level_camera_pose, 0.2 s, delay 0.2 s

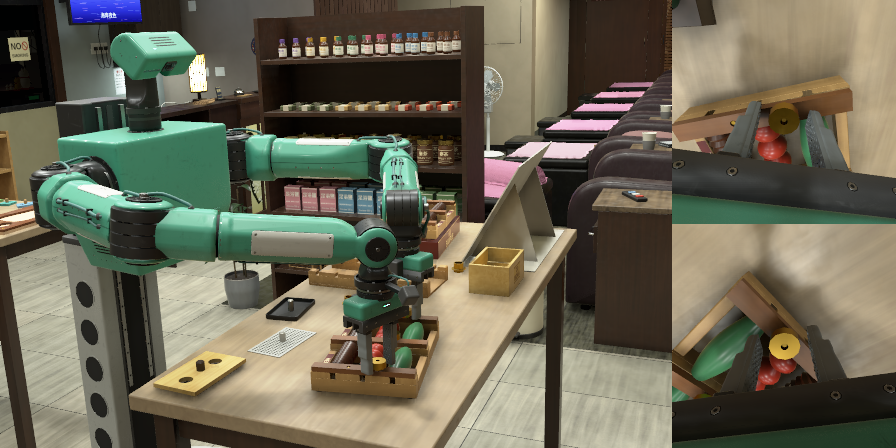R 45 547 1227, 0 100 0, -73 0 -68, 44. L 110 547 1467, 0 100 0, 78 0 -62, 44. Base. Camera 608, -1 24 97, 100 5 0
R511637557500600500427500432044 L528637617500600500578500438044 B500500500

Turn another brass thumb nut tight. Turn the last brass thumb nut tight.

R504622557 L525622624
